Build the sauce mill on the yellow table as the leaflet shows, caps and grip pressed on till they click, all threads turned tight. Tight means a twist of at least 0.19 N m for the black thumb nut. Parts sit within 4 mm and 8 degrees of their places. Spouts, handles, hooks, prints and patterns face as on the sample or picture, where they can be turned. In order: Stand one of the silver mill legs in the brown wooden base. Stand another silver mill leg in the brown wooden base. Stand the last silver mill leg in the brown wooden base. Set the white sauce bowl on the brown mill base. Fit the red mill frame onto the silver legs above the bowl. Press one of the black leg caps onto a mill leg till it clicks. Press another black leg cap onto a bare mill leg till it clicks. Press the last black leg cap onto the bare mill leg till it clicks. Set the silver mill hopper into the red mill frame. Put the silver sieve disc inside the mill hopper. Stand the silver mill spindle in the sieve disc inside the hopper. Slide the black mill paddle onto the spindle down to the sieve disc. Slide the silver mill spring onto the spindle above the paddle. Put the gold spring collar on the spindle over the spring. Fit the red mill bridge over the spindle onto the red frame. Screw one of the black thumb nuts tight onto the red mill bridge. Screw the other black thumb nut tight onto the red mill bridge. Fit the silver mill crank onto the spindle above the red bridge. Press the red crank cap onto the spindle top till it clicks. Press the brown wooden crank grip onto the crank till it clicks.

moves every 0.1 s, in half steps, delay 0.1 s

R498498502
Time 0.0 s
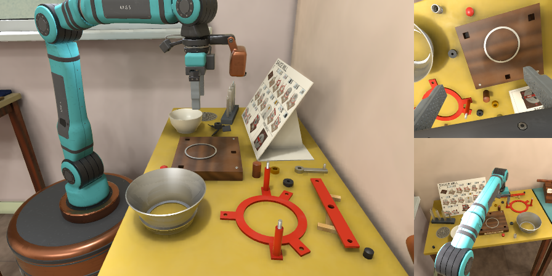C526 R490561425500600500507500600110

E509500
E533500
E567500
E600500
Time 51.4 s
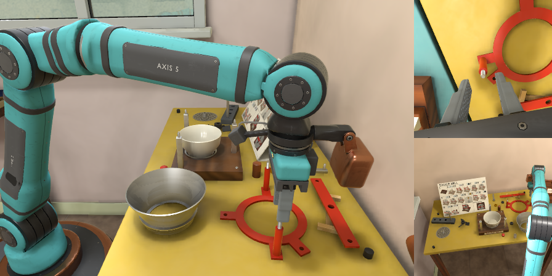C526 R529587345500600500509500600035

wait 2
R500526500
R500556502
R500590500
R498604500
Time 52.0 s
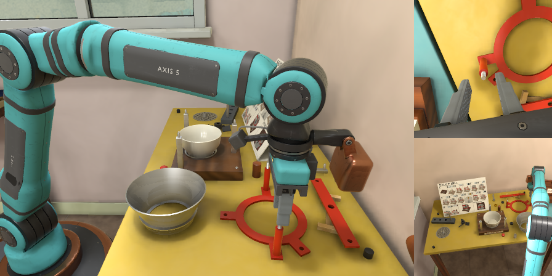C526 R529595345500600500509500600035

R498596500
R498574500
R498544500
hold
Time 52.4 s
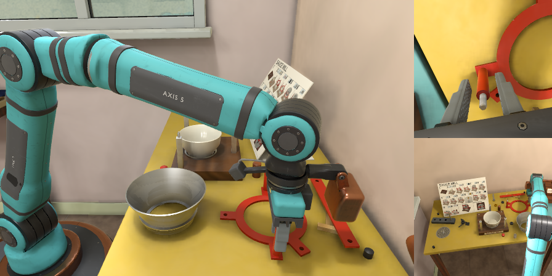C526 R529608345500600500509500600035

hold
hold
R498498500500500500465
hold
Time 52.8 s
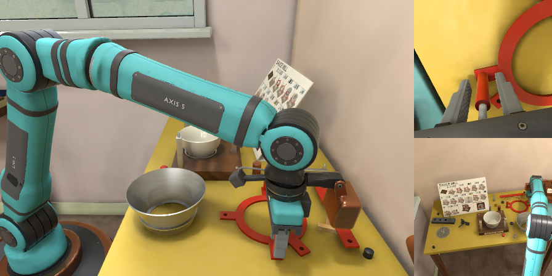C526 R529609345500600500509500600027

hold
hold
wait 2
R498470498
R498438498
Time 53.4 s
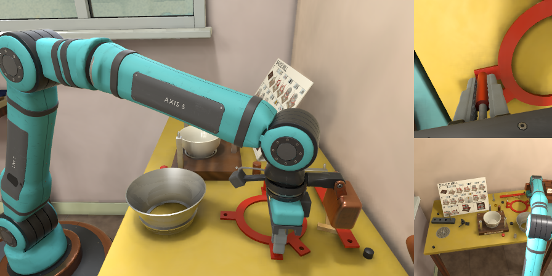C526 R529609345500600500509500600014

R496394502500496500500
R493364513500490500500
R485352537502472500500
R475356568502450500500
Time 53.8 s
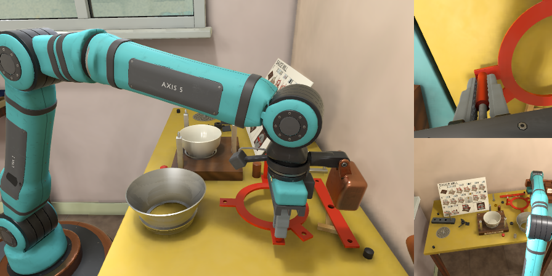C526 R529591347500600500503501600014

R465376595502430500500
R461398612500418500500
R458414617502412500500
R459426621502408501500
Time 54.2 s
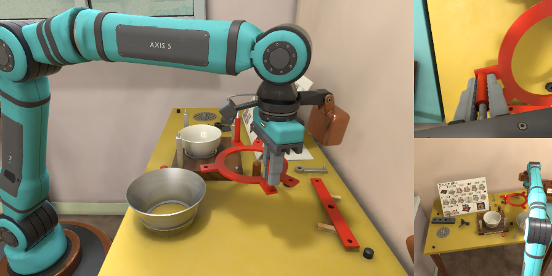C526 R524575360500600499468501595014

R456432623502408501500
R457438623502408501500
R457446623502408501500
R457454623501408501500
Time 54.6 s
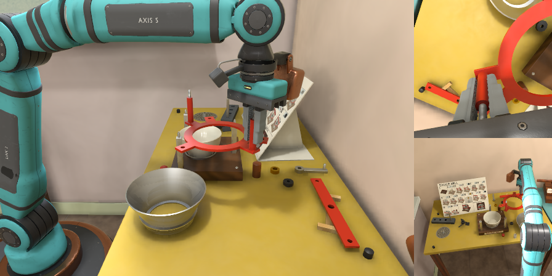C526 R517563382500600499421501561014

R458462624503408500500
R458470625503408501500
R457478623503408501500
R457486622502408501500
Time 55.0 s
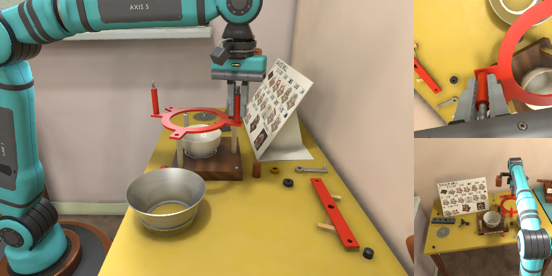C526 R512558400500600499402500520014

R457492623502408502500
R457498623502408502500
R457504624500408502500
R456508623500408500500
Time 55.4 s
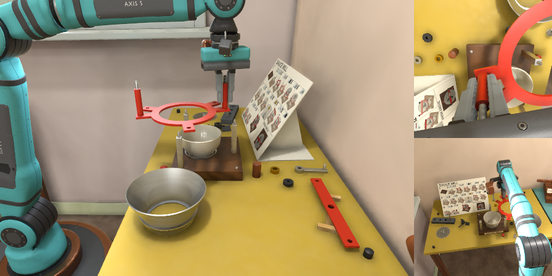C526 R505558420500600500405500469014

R458514623502408501500
R457518623502408501500
R457522622502408501500
R457526622501408501500
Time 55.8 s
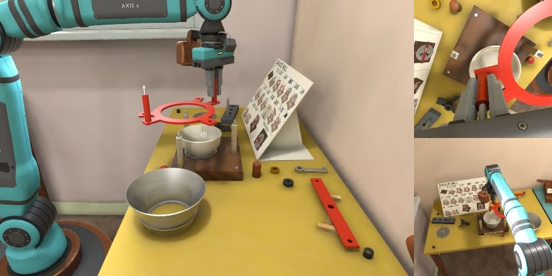C526 R498561442500600500438500422014

R457526619500410500500
R459528614500414500500
R464524597500428500500
R472518573501444502500
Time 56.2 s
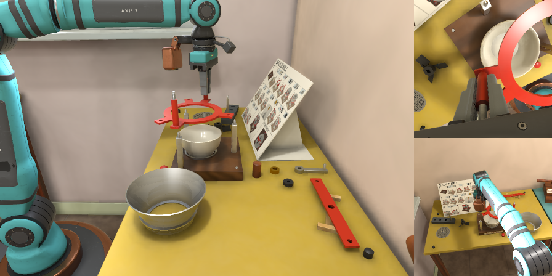C526 R492566460501600500482500402014

R482508544500466502500
R490502521
hold
hold
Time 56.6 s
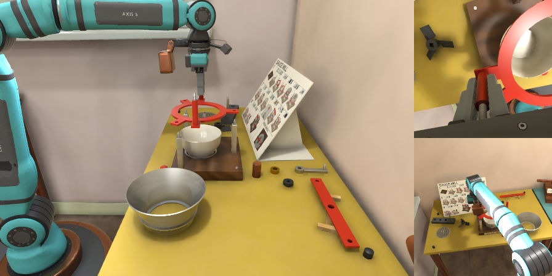C526 R490567466500600501496501400014

hold
hold
R498498498498500498500
hold
hold
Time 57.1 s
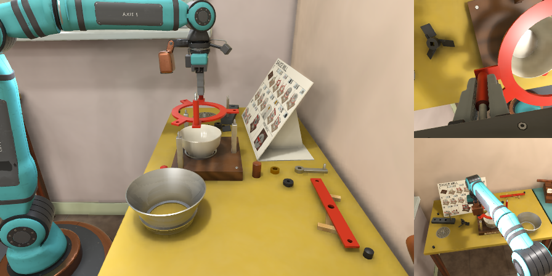C526 R490567466500600500496500400014

R496496500
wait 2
R498512500
R498526502498500502500
R498534502
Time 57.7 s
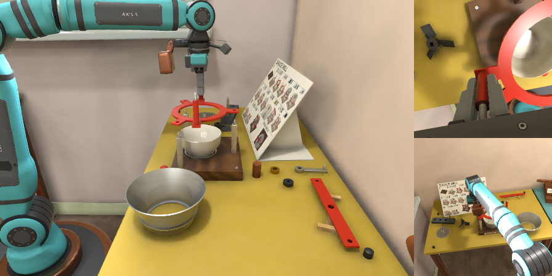C526 R490569466500600500496500400014

R498532500
R498528500
R498522498
R498514500
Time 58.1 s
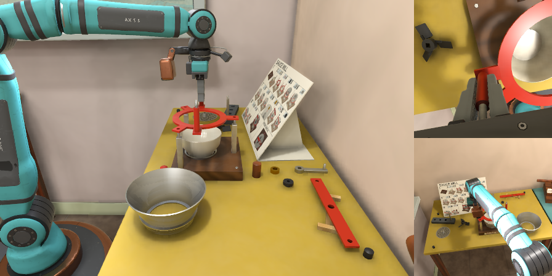C526 R490575467499600500496500400014

hold
hold
hold
R496496498
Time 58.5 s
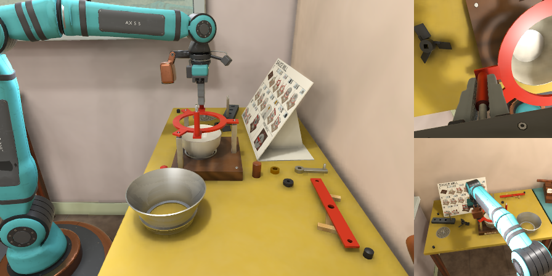C526 R490576467499600500496500400014

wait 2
R498506498
R498512500
R498512500
hold
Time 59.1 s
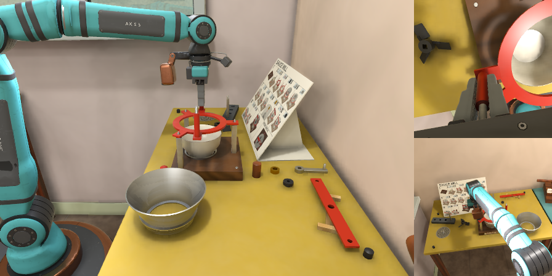C526 R490578467500600499496499400014

hold
hold
R498500498502500500513
hold
hold
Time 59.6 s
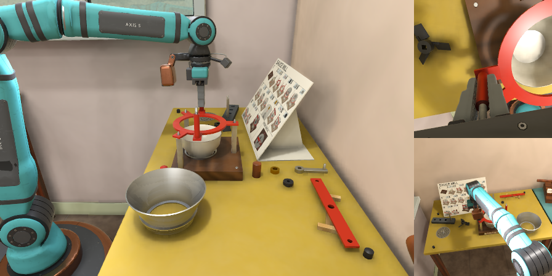C526 R490578467500600499496499400026

R496498500
hold
hold
R498472500
R498442500
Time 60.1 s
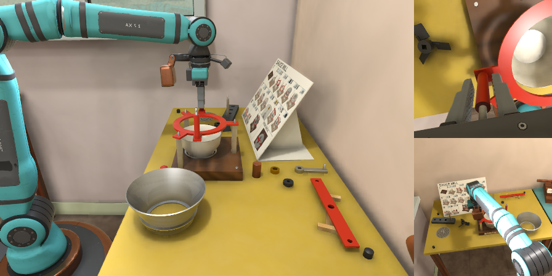C526 R490578467499600500496500400027

R498398500
R492374506502504500500
R471384535506524504500
R447416570512546510500
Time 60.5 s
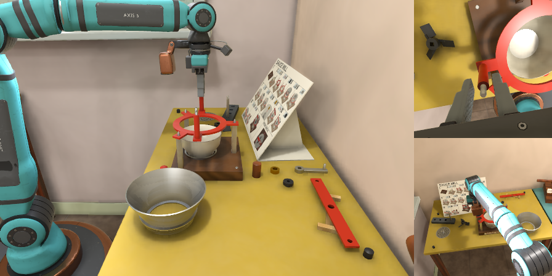C526 R489561468499600501493501400027

R425470601519566515500
R412514619521578519500
R407544627522584524500
R404560629523584528506
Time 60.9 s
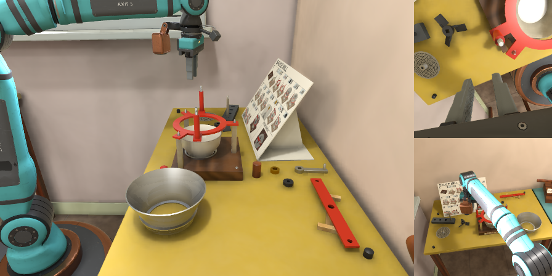C526 R479558483494599511460507408027

R405568629520584532500
R408578626519580533500
R419596613515568531500
R433612600512554525500
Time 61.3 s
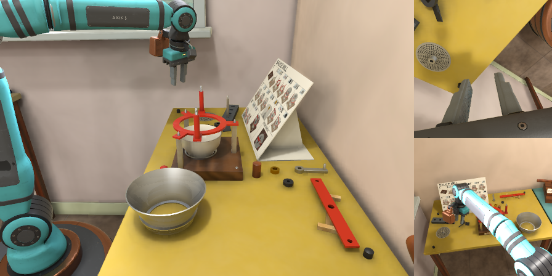C526 R463572505485595527420505440033

R457614601509534518500
R479608614
R494592633502508504500
R500580647
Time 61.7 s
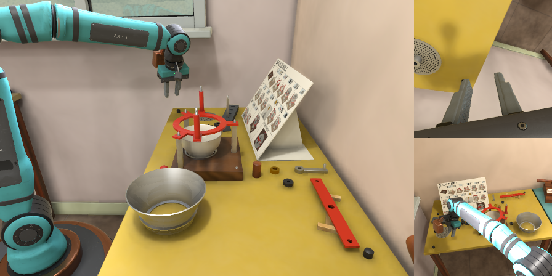C526 R458589523482593532412500453033

R502568650
R501562644
R502550624
R500538595
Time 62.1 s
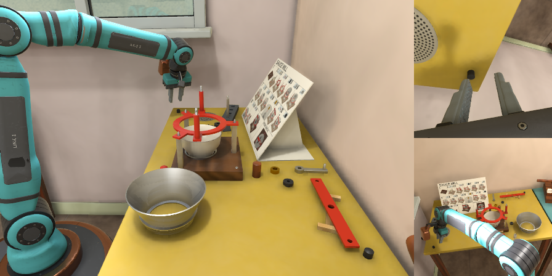C526 R459598544482593532412499453033

R498522559
R499510530
hold
hold
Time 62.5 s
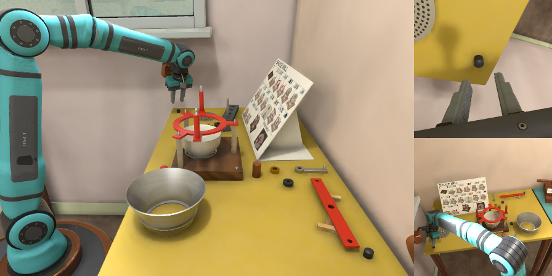C526 R459602553482593532412500453033

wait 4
R499498497
hold
hold
R498498499
hold
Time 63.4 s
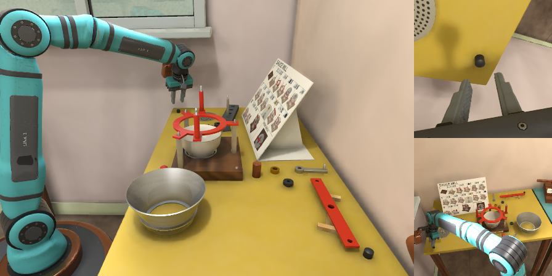C526 R459603553482593533412500453033

hold
R499524502
R501548503502500501500
R500562504
R499556502
R497538501
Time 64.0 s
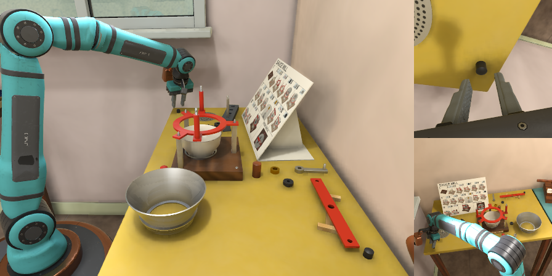C526 R460611554482593533412500453033

hold
R498506499
hold
R498498499500500500467
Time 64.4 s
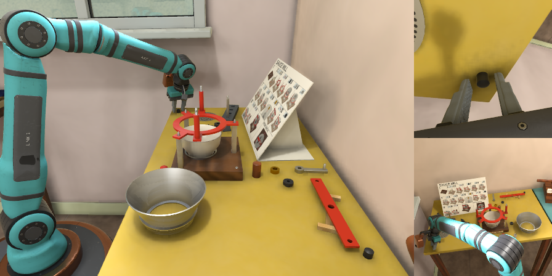C526 R460614554482593533412500453033

hold
hold
hold
hold
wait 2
